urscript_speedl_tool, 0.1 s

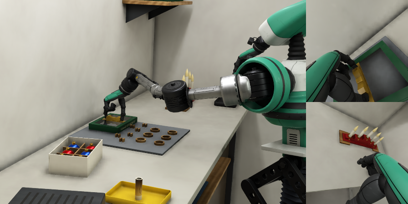R 448 372 2212, 0 100 0, -65 0 76, 96, tips 15 -12 123, 21 106 124, 4 106 125, -13 107 122, -28 104 102. L -151 554 2028, -1 100 0, 93 1 -37, 41, tips 15 -8 124, 16 -85 126, 6 -43 67, -9 -40 60, -21 -40 54. Base. Camera 609, 1 23 97, 100 -4 0

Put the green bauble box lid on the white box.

speedl(in_tool([0.000, 0.000, 0.000, 0.00, 0.00, 0.00]), a=5) # right
rq_move(0) # right
set_thumb([0.000, 0.000, 0.000]) # right
set_index([0.000, 0.000, 0.000]) # right
set_middle([0.000, 0.000, 0.000]) # right
set_ring([0.000, 0.000, 0.000]) # right
set_little([0.000, 0.000, 0.000]) # right
speedl(in_tool([-0.027, 0.005, -0.192, 0.00, 0.00, 0.00]), a=5) # left
rq_move(184) # left
set_thumb([0.000, 0.000, 0.000]) # left
set_index([0.000, 0.000, 0.000]) # left
set_middle([0.000, 0.000, -0.017]) # left
set_ring([-0.009, -0.010, -0.015]) # left
set_little([-0.001, -0.002, -0.009]) # left
set_base([0.000, 0.000, 0.00])
